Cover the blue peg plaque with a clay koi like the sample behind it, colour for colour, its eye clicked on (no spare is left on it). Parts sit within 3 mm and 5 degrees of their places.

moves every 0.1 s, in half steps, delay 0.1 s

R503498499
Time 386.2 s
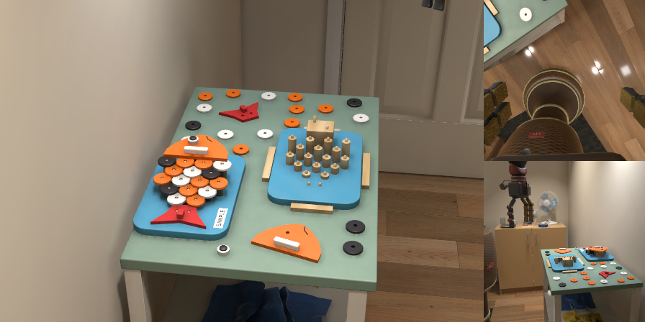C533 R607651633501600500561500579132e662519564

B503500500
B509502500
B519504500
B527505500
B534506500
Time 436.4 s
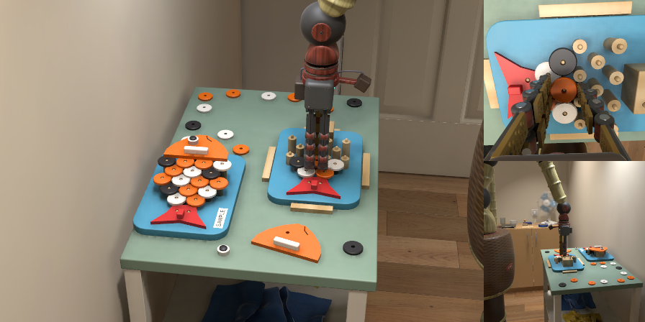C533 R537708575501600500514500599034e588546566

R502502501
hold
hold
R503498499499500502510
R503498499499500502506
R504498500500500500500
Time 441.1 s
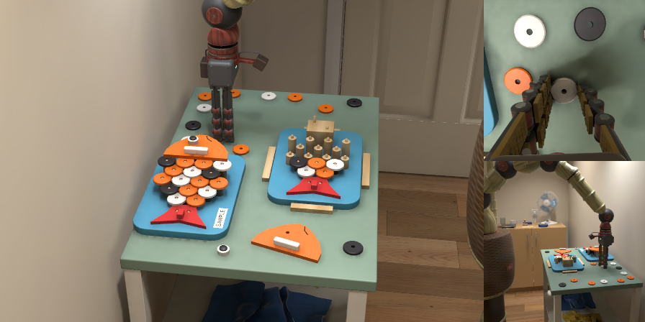C533 R491717616500600500514500599034e565575588

R510464496
R525448482
R544440466
R564442448
R574448439
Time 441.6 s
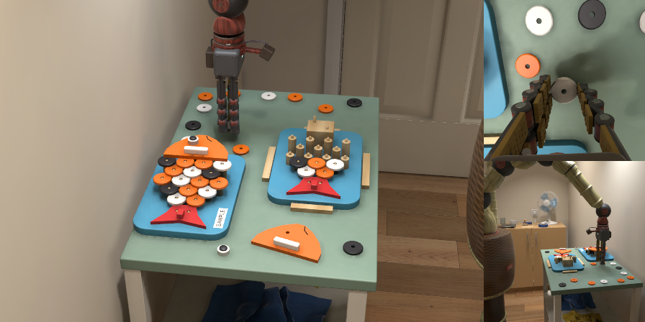C533 R495709613500600500514500599034e570566585

R583460434
R583466432
R586474431
R586480431
R581490433
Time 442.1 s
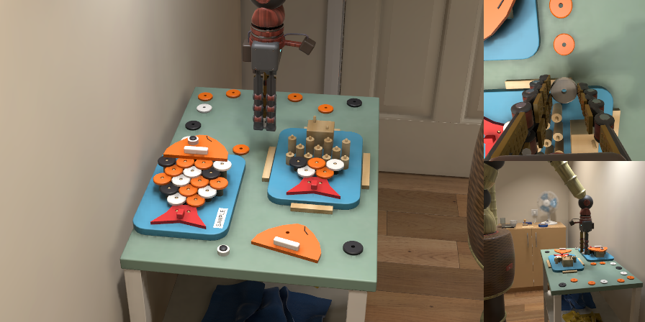C533 R515699596500600500514500599034e583549575

R577500438
R564512448
R551520460
R531524476
R518524488
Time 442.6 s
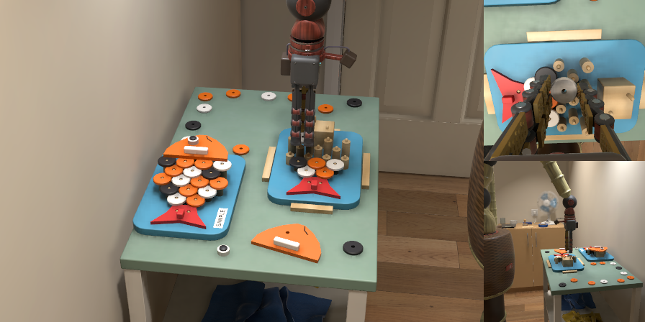C533 R532700582500600500514500599034e591543568

R508514497
hold
hold
hold
hold
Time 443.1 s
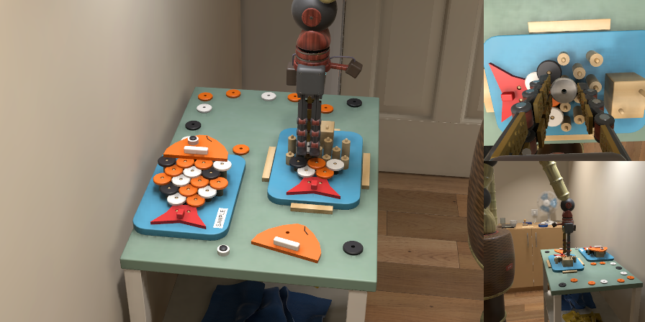C533 R534704581501600500514500599034e590544568

R502504501
R502510501
R502514501
R502512501
R504510500
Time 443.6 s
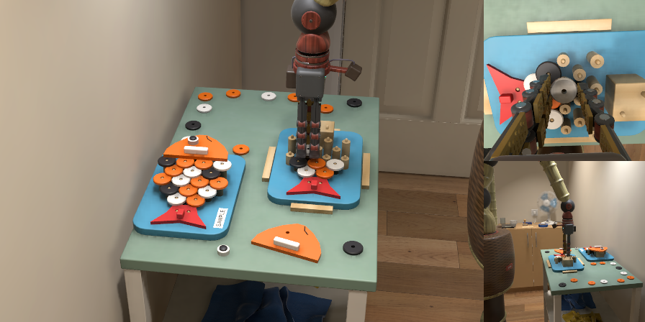C533 R533705581501600500514500599034e589546568

R504508500
hold
hold
hold
R503498499499500502510
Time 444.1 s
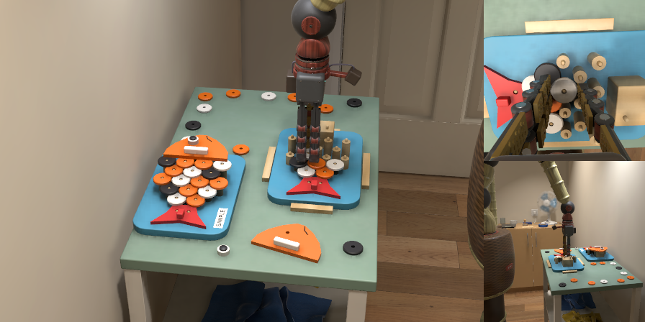C533 R534708581501600500514500599034e587547569

R503498499499500502506
hold
hold
hold
hold
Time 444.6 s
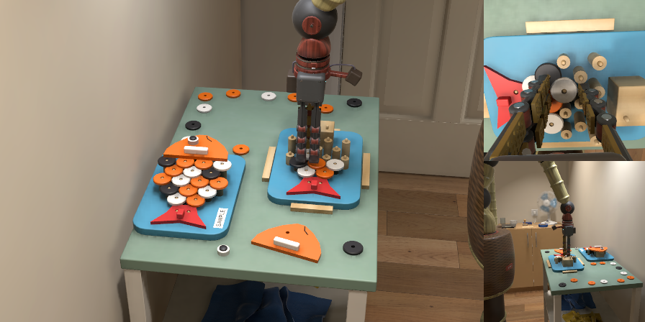C533 R533708581500600500514500599039e588547569

R504494501
R504480501
R504462506500500500503
R508444527
R515438554
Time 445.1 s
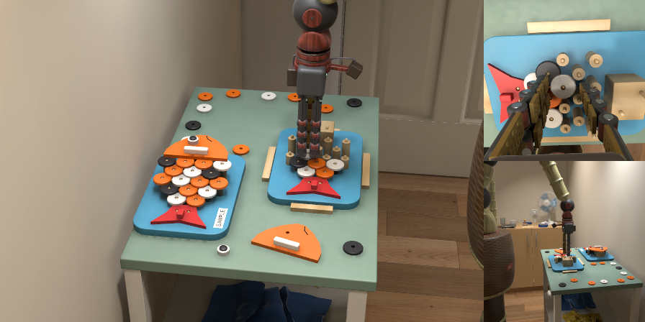C533 R534703581500600500514500599040e590545569

R521448582
R527464599
R529480609
R529490611503500499500
R529502611
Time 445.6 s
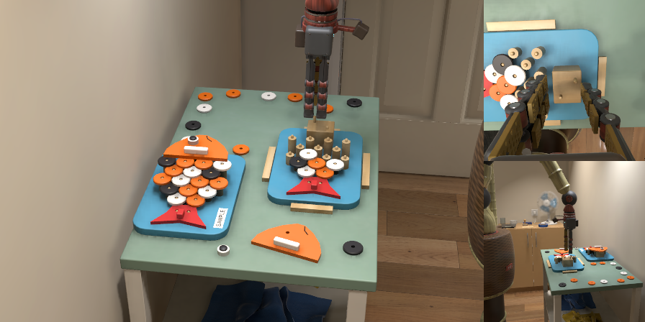C533 R539693604500600499514501599043e599539577

R527510610
R527520610
R528528608
R526540601
R522548589
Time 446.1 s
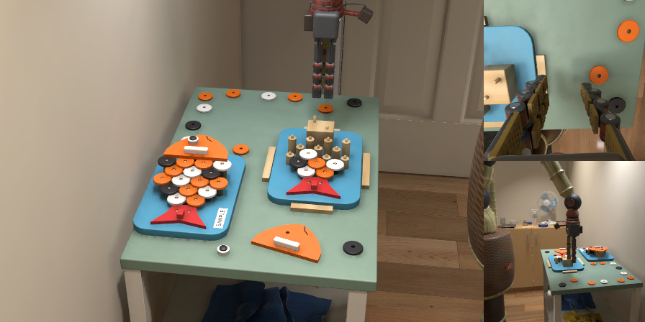C533 R545698631500600499514501599043e600543592

R517556565
R513556544
R508546523
R503534510
R502518501
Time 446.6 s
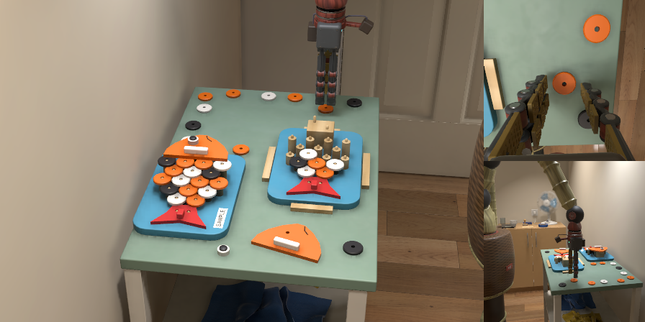C533 R548711644500600499514501599043e596553604

hold
hold
hold
hold
R503508499
R503518497
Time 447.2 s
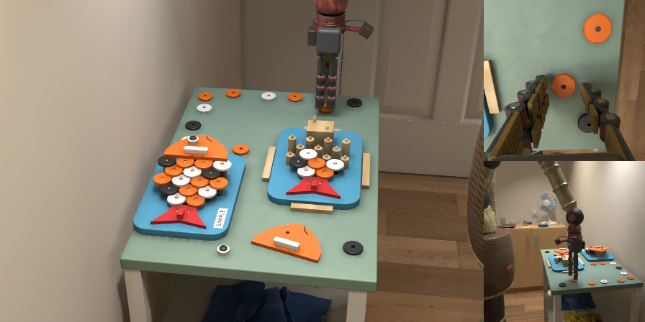C533 R548712644500600500514500599043e595555605

R503522497
R503516499
R503510499
hold
hold
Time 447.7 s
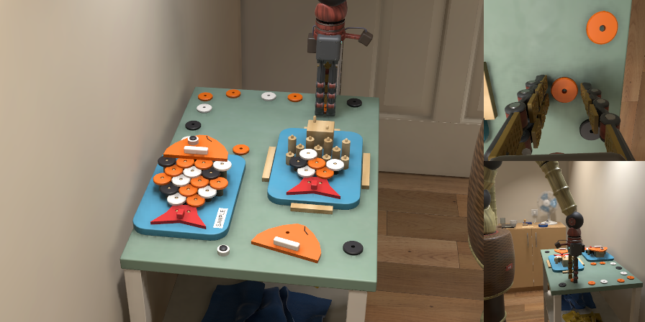C533 R548717644500600500514500599043e593558606

R502498501500500500486
hold
hold
Re486508514
hold
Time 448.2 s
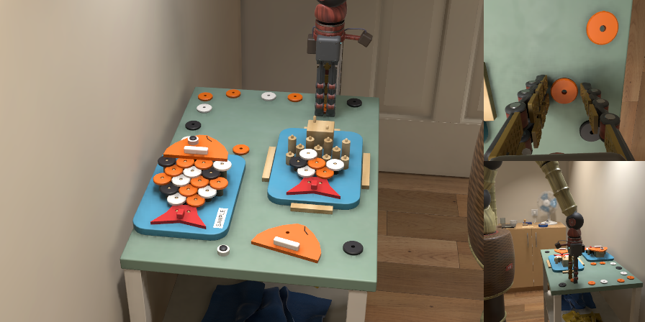C533 R548717644500600500514500599040e593558606

hold
R503498499
hold
R503494499
R503480499
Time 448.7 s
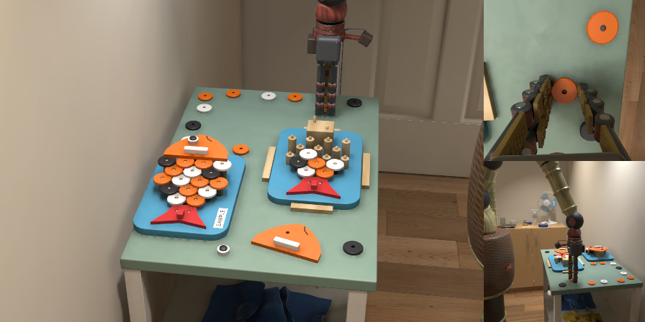C533 R548717644500600500514500599034e593558606

R502462494
R501438481
R500424461
R495424438
R495434416
